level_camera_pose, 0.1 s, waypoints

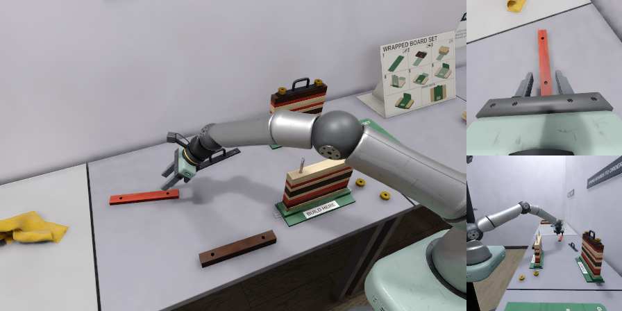R -217 700 649, -70 71 -9, -12 0 99, 46. Camera 777, 0 68 74, 100 1 0
R446675412430571491488500599046

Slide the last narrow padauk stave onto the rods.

R446677412430571492489500599046
